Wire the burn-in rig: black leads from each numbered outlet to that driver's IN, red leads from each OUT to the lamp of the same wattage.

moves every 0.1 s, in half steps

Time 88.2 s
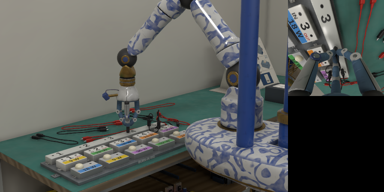C514 R481632668499600501504499600002t500492646i509504647m492504647e539513656

hold
hold
R501520496
R501512496
hold
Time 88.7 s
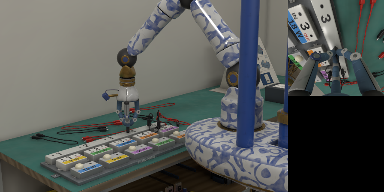C514 R481632668499600501504499600002t500492646i509504647m492504647e539513656

R501512496
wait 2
R500506498t500513492i480489486m519489486
R500498500t500503496i492496493m508496493
R500488500t500491500i505503499m494504499
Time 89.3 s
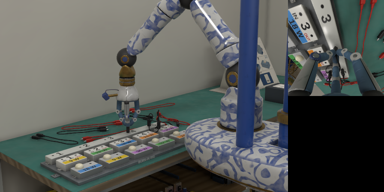C514 R481632668500600500504500600003t500491645i509505646m492504646e539513656

R500474500t500487501i511506500m489507500
R500460500t500486502i513508502m487508502
R500452502500496500500t500492501i508505501m492505501
R500442510507474497500t500498500
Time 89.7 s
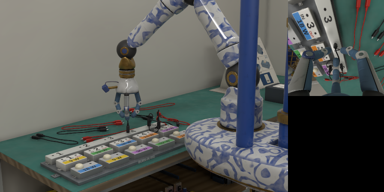C514 R481623669500600501500499600029t500477647i519511646m481511646e543510654

R500436520511450494500
R504444540516428489500
R509458557518414483500
R518478563518410479500e511504516
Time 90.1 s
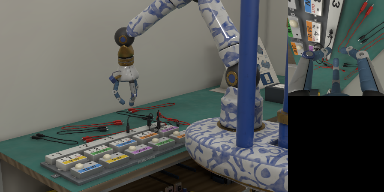C514 R482612678504599514448491585029t500478647i519511646m481512646e547507652

R526492562519410477500
R537504560518410473500
R544512558515410468500
R551522551513412464500
